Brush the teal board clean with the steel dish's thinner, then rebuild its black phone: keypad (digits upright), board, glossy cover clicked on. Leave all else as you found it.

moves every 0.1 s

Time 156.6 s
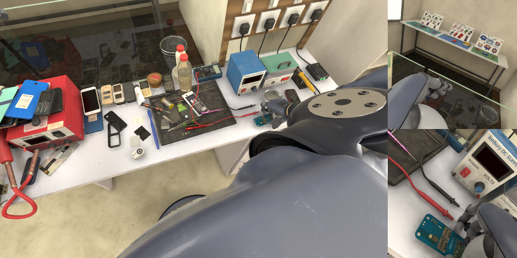C562 R575664348502600500465500594021t517521607i517571608m506544566r490542559l478541553e614543311 L413540329542557570584506445096t515512623i521394624m504394625r487393622l472396602e376571237 E465562

R495491496
R497494497
hold
hold
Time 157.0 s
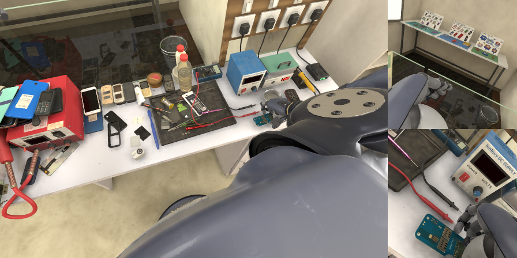C562 R573661346502600500465500594021t517521607i517571608m506544566r490542559l478541553e615542309 L413540329542557570583506445096t515512623i521394624m504394625r487393622l472396602e376571237 E465562

R494500499
R487499497
R477499493
R469499490500501499500
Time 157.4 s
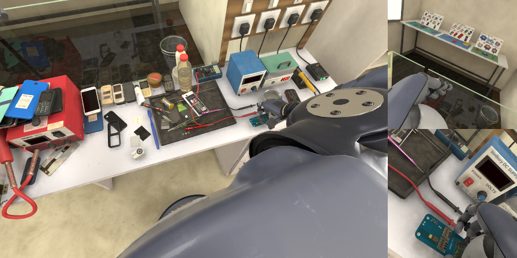C562 R568661345502600500465500594021t517521607i517571608m506544566r490542559l478541553e614543311 L413540329542557570584506445096t515512623i521394624m504394625r487393622l472396602e376571237 E465562

R460499488
R455499487
R453498486501501500500
R453498485
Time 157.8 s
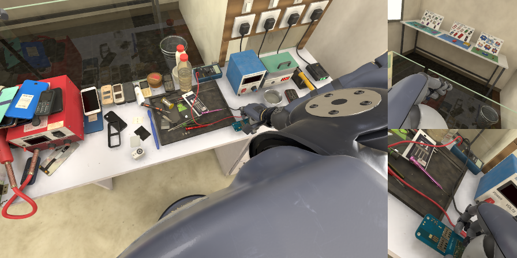C562 R549660339502600501466500594021t517521607i517571608m506544566r490542559l478541553e609551319 L413540329542557570584506445096t515512623i521394624m504394625r487393622l472396602e376571237 E465562

R453499486
R453499486500500499500
R452499486500501499500e467533527
R452499486e462532527
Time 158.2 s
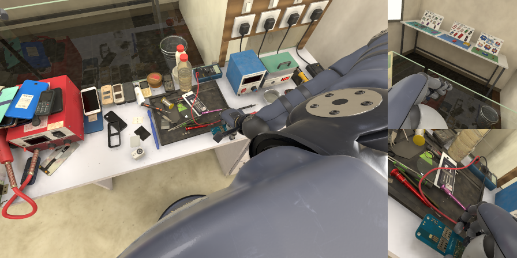C562 R528660333503600501467500594021t517521607i517571608m506544566r490542559l478541553e598566330 L413540329542557570584506445096t515512623i521394624m504394625r487393622l472396602e376571237 E465562

R452498486e459532523
R453499485500501500500e457532520
R453499486e452532516
R453498486500501499500e450530513
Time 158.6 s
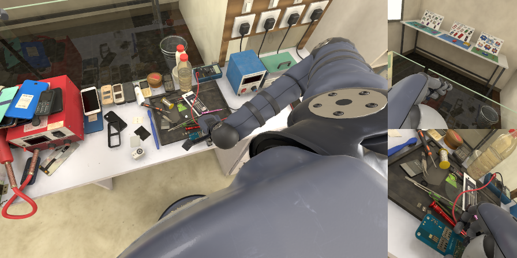C562 R506659327503600501468500595021t517521607i517571608m506544566r490542559l478541553e578580339 L413540329542558570584506445096t515512623i521394624m504394625r487393622l472396602e376570237 E465562

R453498486e449527508
R453499486e449525504
R453500486e450523500
R453499486501501500500e449520497
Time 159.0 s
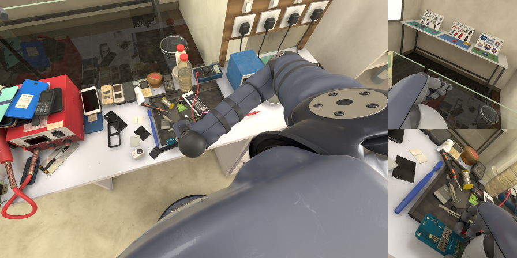C562 R485658320504600501469500595021t517521607i517571608m506544566r490542559l478541553e556591341 L413540329542557570584506445096t515512623i521394624m504394625r487393622l472396602e376570237 E465562

R453499486e449517494
R453499486e450514492
R453499486500501500500e452512489
R453498486e453510486
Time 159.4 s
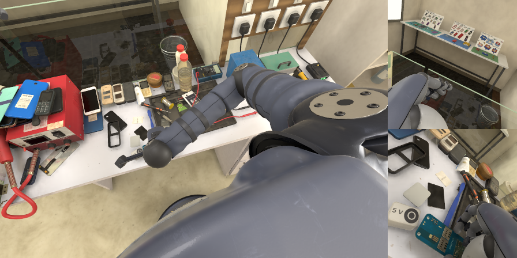C562 R464658314505600502470500596021t517521607i517571608m506544566r490542559l478541553e533598338 L413540329542557570584506445096t515512623i521394624m504394625r487393622l472396602e376570237 E465562

R453498485e455507484
R454499486500501499500e456505482
R453499486e457503480
R454499486e459501478
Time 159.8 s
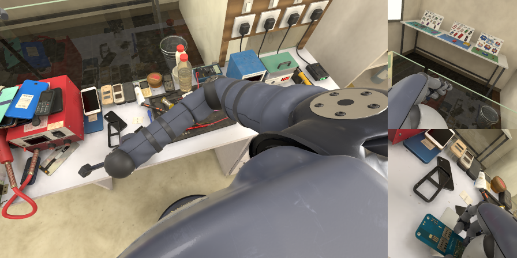C562 R443658308506600501472501596021t517521607i517571608m506544566r490542559l478541553e513600330 L413540329542557570584506445096t515512623i521394624m504394625r487393622l472396602e376571237 E465562

R456500487e463499478
R461503488e467499478
R470507491501501500500e475500480
R478511493
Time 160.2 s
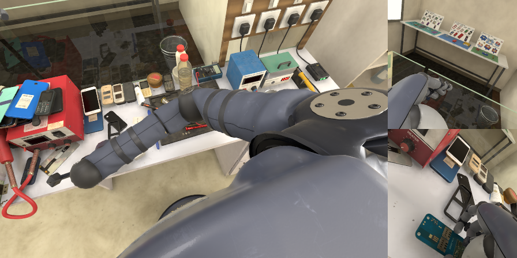C562 R426659303507600502472500596021t517521607i517571608m506544566r490542559l478541553e498600320 L413540329542557570584506445096t515512623i521394624m504394625r487393622l472396602e376571237 E465562

R488514496500500501500e494508485
R496515499e503513488
R500513500e505511492
R501509500
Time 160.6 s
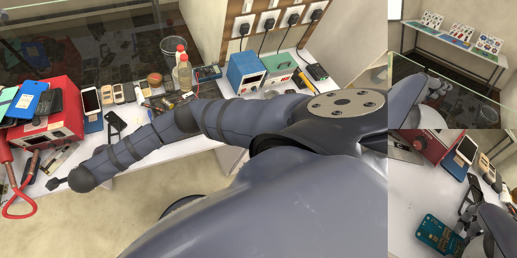C562 R423666302506600502472500596021t517521607i517571608m506544566r490542559l478541553e497604314 L413540329542557570583506445096t515512623i521394624m504394625r487393622l472396602e376571237 E465562

R500505500
R500503500
hold
hold
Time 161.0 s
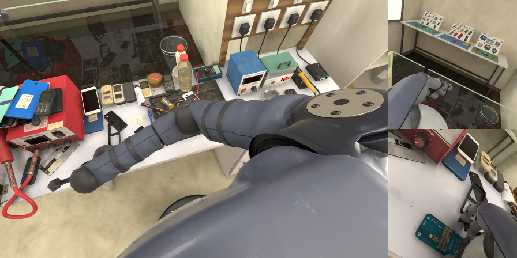C562 R423667302506600502472500596021t517521606i517571608m506544566r490542559l478541553e498605314 L413540329542557570584506445096t515512623i521394624m504394625r487393622l472396602e376571237 E465562

Rt500501500i500497499
Rt499500500i500499500
Rt500498500i500502500
Rt499497500i500503500
Rt498496500i499505500
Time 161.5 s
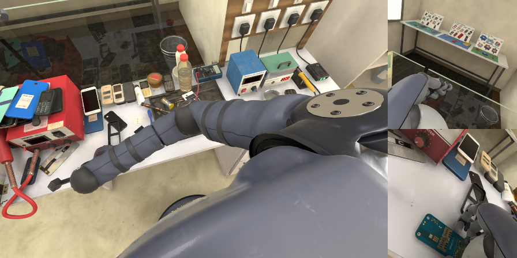C562 R423667302506600502472500596024t516519606i517573608m506544566r490542559l478541553e498605314 L413540329542557570583506445096t515512623i521394624m504394625r487393622l472396602e376571237 E465562

Rt500497500
hold
Rt501500500i500502500
R500499500
R500495500i500502501
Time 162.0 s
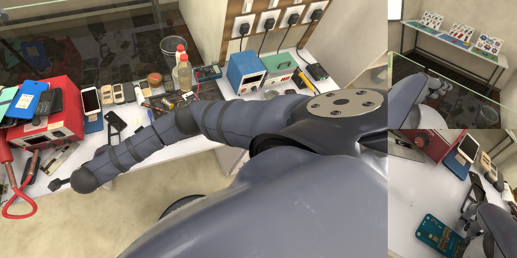C562 R423667301506600502472500596028t516517607i516577608m506544566r490542559l478541553e498605314 L413540329542557570584506445096t515512623i521394624m504394625r487393622l472396602e376571237 E465562

R500489501500499500500m500500502r500500501l500499501
R501484503500497500500i500500499m500499505r500499504l501498503
R503480505500494500500i500499499m500500505r500499505
R504478507500491500500m500500505r500499505l501499503
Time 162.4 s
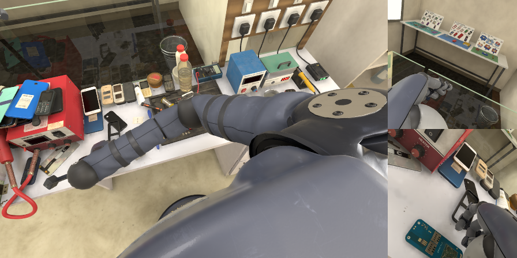C562 R424659303506600502466500594028t516517606i516577607m506544571r490540563l479539556e499603318 L413540329542557570583506445096t515512623i521394624m504394625r487393622l472396602e376571237 E465562

R505482507500490500500r500500502l500500502
R504487506500492500500m500500502r500500502l500500502e506490515
R502493503500495500500l500500502
R500497501m500500501
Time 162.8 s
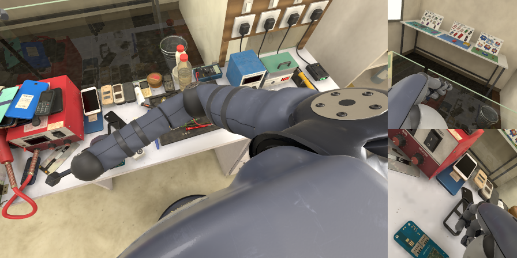C562 R425654305505600503456500590028t516517606i516576607m506544574r490540565l479539558e502599324 L413540329542557570583506445096t515512623i521394624m504394625r487393622l472396602e376571237 E465562

R500499500l500500501
Rl500500501
hold
Rt500499501i500501502m500500501
Rt501495508i500507510m499500511
Rt503486516i502518517m498514535
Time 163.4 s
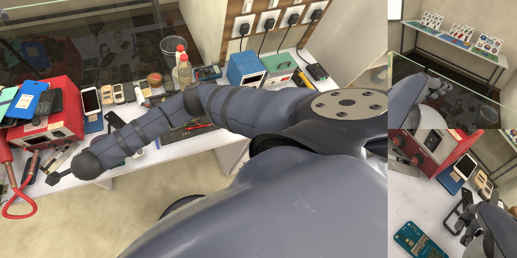C562 R425654305505600503456500590033t517514612i516582615m506543582r490540566l479539560e502599324 L413540329542557570584506445096t515512623i521394624m504394625r487393622l472396602e376571237 E465562

Rt500477515i505524513m499537546
Rt498477508i505517506m501557536
Rt499485501i505507501m502542516
Rt498493499i504503500m501526502
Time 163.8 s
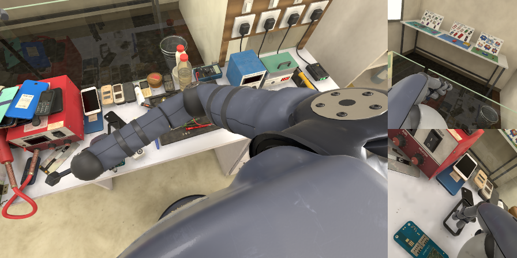C562 R425654305505600503456500590096t516489623i522603625m506598626r490540566l479539560e502599324 L413540329542557570584506445096t515512623i521394624m504394625r487393622l472396602e376571237 E465562

Ri502502499m500511499
hold
Lm500501500
Li498500500m500515500r500508501l500501501
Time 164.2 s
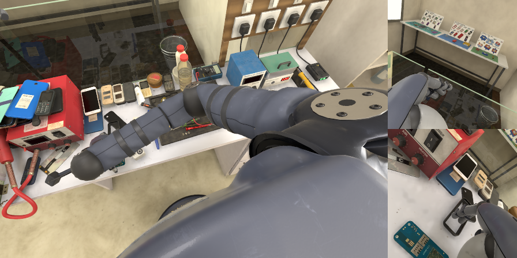C562 R425654305505600503456500590096t515488623i523605624m506606625r490540566l479539560e502599324 L413540329542557570584506445096t515512623i521394624m504395625r487393622l472396602e376571237 E465562

Li496500500m500547485r500538496l502520507
Li495500500m501555465r502563471l505552498
Lm502540454r502553451l507562471
Li498500500m502517465r502525452l505540452
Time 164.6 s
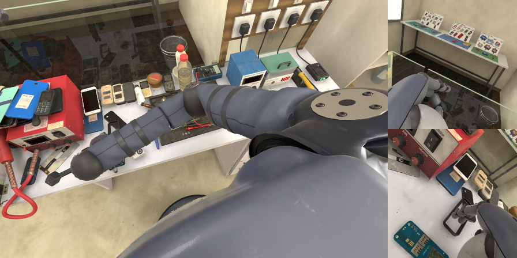C562 R425654305505600503456500590096t515488623i523605624m506606625r490540566l479539560e502599324 L413540329542557570584506445072t515512623i516396624m505454584r489459583l478458588e376571237 E465562

Lr501504474l502513464
Ll500500483
Lr500500498l500499496
R501500501500499500500t500508501i500487501m500491500 L500502501499501501500t500492501i500508501r500500498l500499497
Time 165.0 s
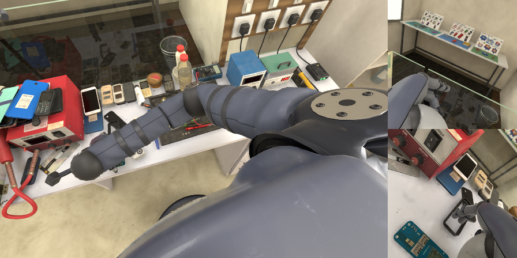C562 R425654305505600503456500590096t515488623i523605624m506606625r490540566l479539560e502599324 L413540329542558570583506445071t515512623i515395624m506457575r490460567l478462561e376571237 E465562

R502499503500497500500t500512501i500483501m500488500 L501505502498503503500t500488501i500511501
R504497507500494500500t500515501i500485501m500488500 L501511503497506506500t500487501i500512501
R506496511500491500500t500513500i500487500m500488500 L502518505495510510500t500489497i500513491
R508495514500488500500t500513500i500487500m500488500 L503523507494514513500t500489491i500514486
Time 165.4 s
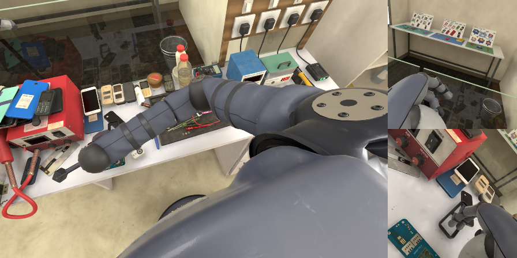C562 R427653309505600504446500584066t515505624i523584625m506589625r490540566l479539560e506597328 L414547330542567561575512435044t515495623i515415621m506457575r490460566l478461560e376571235 E465562

R509494517500485500500t500513500i500488500m500488500 L503527508494516516500t500490487i500505492
R510494519500483501500t500512500i500488500m500488500 L503529507494518517500t500498495i500502493
R511494520500483501500t500510500i500488500m500488500e526484523 L503529507495519517500t500497493
R512495520501483501500t500509500i500488500m500488500e526482521 L503528506496519517500t500497498i500504497m500500499
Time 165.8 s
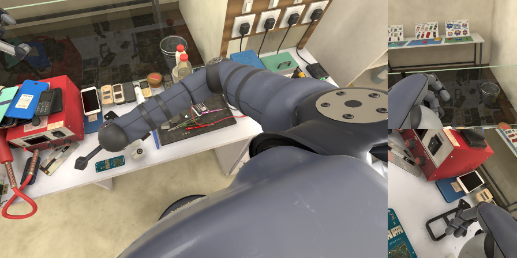C562 R431650318503600506427498568036t515520624i523568625m506573625r490540566l479539560e516591338 L415560333538582543549522416035t516488612i516419611m506457575r490460566l478461560e375572233 E465562

R512496520500483501500t500509500i500495500m500488500 L503527505497519516500t500498495i500500499
R512496520500483500500t500510500i500496500m500495500 L503526505498520516500
R511497520500483500500t500503500m500495500 L503526505500520517500
R511498520500483501500t500504500 L503524505501520516500
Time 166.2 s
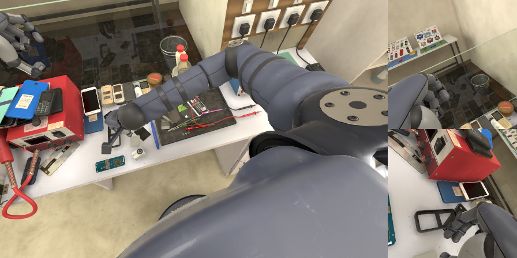C562 R436649327501600507411498546020t515528624i523562625m506564625r490540566l479539560e528584345 L416573335527591531515528405034t516487609i516419610m506457574r490460566l478461560e375574232 E465562

R511498520500483501500t500502499i500499499m500498499 L503524505502520516500
R512499520500483501500t501507498i500497499m500497499r500500498l500500498 L503524505503521516500
R512500521500483501500t500501500i500499500m500499500r500500501l501500500 L503524504504521516500
R512501521500483500500t500503500i500498500m500498500r500500499l500500499e515477509 L502526505505520515500
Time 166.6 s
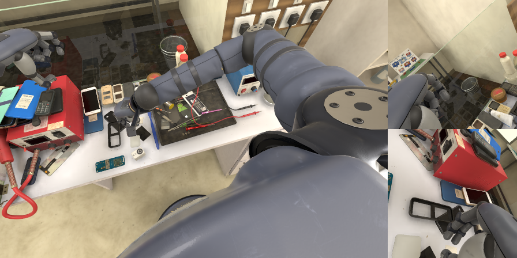C562 R441649336498600507402496521014t515532624i523560625m506562625r490540565l479539559e539577349 L416584337514595530477532408034t516487609i516419610m506457574r490460566l478461560e376576232 E465562

R512502520501483500500t500505499i500498499m500497499r500500497l500500498e511476508 L501527505506520515500
R511502520500483501500t500499500i500502500m500501500r500500501l500500501 L501530505506520515500
R511503520500483501500t500497501i500503501 L501534505507520515500
R510503518500485500500r500500502 L501535504506518514500
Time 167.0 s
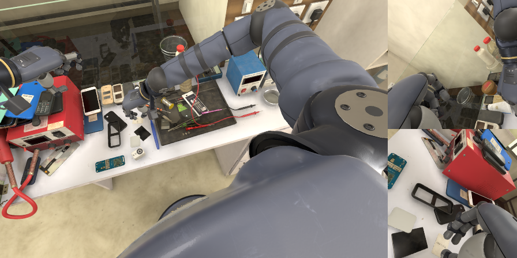C562 R446650344495600507400496495015t515532624i523562625m506562625r490540566l479539560e542566352 L416598340502593536444531423034t516487609i516419610m506457574r490460566l478461560e377580232 E465562

R508503515500488500500 L501531502505515512500
R507503512500489500500e489477503 L500528501505513510500
R507503512501490500500 L500531500504512509500e503509497
R506502514501490500500 L501541499505514510500e505511497
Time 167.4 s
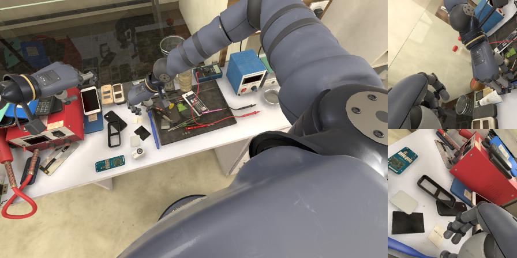C562 R449651351494600507402495479016t515531624i523562625m506562625r490540566l479539560e539557354 L417612340495590543425525439034t516487609i516419610m506457574r490460566l478461560e379584231 E465562

R507503512500490500500 L501549497505516512500
R506504508499491501500 L502553495505516512500
R504502505500494501500 L502552493505514511500
L502552489504513510500
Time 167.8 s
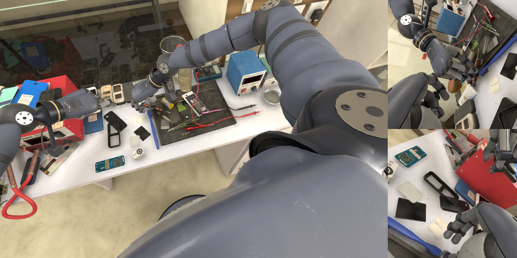C562 R451652354492599506405494469016t515531624i523562625m506562625r490540566l479539560e545565352 L417635338491586551410515459034t516487609i516419610m506457574r490460566l478461560e383592229 E465562

L502549487504513510500
L503544488503511509500
R500500500 L503536490502509507500
L502524493502506504500
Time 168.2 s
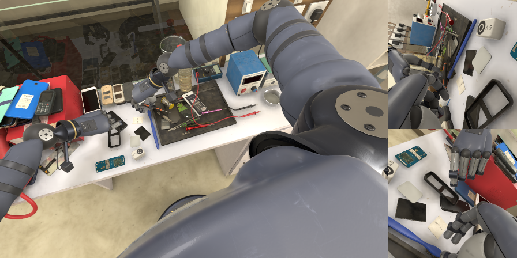C562 R451652354492600506405495469016t515531624i523562625m506562625r490540566l479539560e545565353 L418653333490582556403505475034t516487609i516419610m506457574r490460566l478461560e387599227 E465562

L501514495501503502500
L500506497
hold
hold
hold
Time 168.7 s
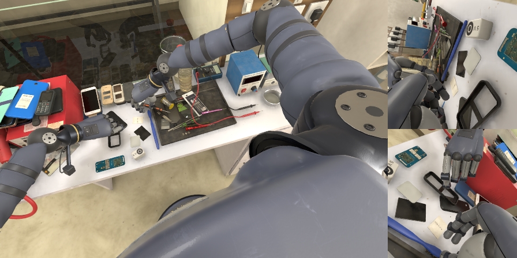C562 R451652354492600506405495469016t515531624i523562625m506562625r490540566l479539560e545565353 L418656332490582557403504476034t516487609i516419610m506457574r490460566l478461560e388601226 E465562

Re502506499
Re508516496 L500500500
Re510522494
R501500501500500500500e510523493
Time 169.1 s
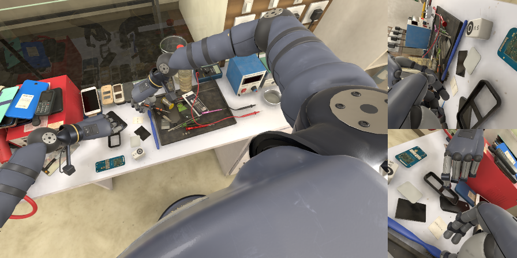C562 R451652354492600506405495468016t515531624i523562625m506562625r490540566l479539560e548571351 L418656332490582557403504476034t516487609i516419610m506457574r490460566l478461560e388601226 E465562

R500500500e509524492
Re507524491
Re506524490
Re505525488
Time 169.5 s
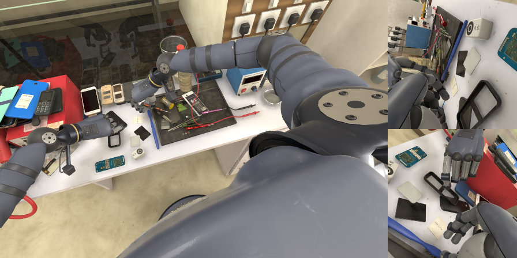C562 R451652354492600506405495468016t515531624i523562625m506562625r490540566l479539560e551581347 L418655332490582557403504476034t516487609i516419610m506457574r490460566l478461560e388600226 E465562

Re504525487
Re502525487
Re501525485
Re499525484
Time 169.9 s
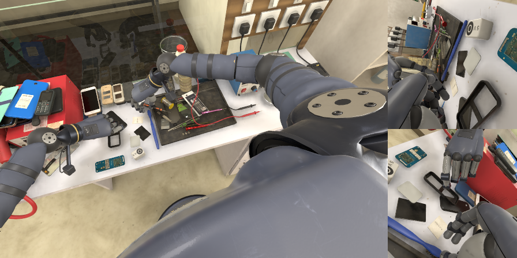C562 R451652354492600506405495468016t515531624i523562625m506562625r490540566l479539560e552593341 L418656332490582557403504476034t516487609i516419610m506457574r490460566l478461560e388600226 E465562

R500500500e497525483
Re495525482
Re493524481
Re491524480
